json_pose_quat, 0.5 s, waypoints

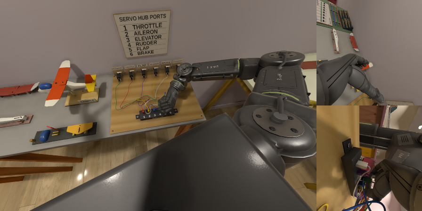R 325 -132 50, 19 82 -54, -95 29 10, 3, tips 12 27 91, 15 48 92, 5 37 53, -9 37 47, -18 35 43. L 461 211 361, 68 -69 -25, -56 -71 43, 81, tips 13 10 103, 18 -89 104, 3 -89 105, -11 -90 102, -24 -88 86. Base. Head -26 60. Camera 112 -29 491, 44 -21 -87, -43 -90 0
{"right": {"position": [0.325, -0.132, 0.050], "rotation": [0.356, -0.503, 0.721, 0.318], "gripper": 0.003, "thumb": [0.012, 0.027, 0.091], "index": [0.015, 0.048, 0.092], "middle": [0.005, 0.037, 0.053], "ring": [-0.009, 0.037, 0.047], "little": [-0.018, 0.035, 0.043]}, "left": {"position": [0.461, 0.211, 0.361], "rotation": [0.360, 0.781, -0.130, 0.494], "gripper": 0.081, "thumb": [0.013, 0.010, 0.103], "index": [0.018, -0.089, 0.104], "middle": [0.003, -0.089, 0.105], "ring": [-0.011, -0.090, 0.102], "little": [-0.024, -0.088, 0.086]}, "base": [0.000, 0.000, 0.000], "head": [-0.446, 1.053]}

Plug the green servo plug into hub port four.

{"right": {"position": [0.324, -0.132, 0.047], "rotation": [0.370, -0.521, 0.699, 0.322], "gripper": 0.000, "thumb": [0.015, 0.035, 0.087], "index": [0.016, 0.041, 0.088], "ring": [-0.009, 0.036, 0.047]}, "left": {"rotation": [0.360, 0.780, -0.130, 0.494]}, "head": [-0.445, 1.051]}
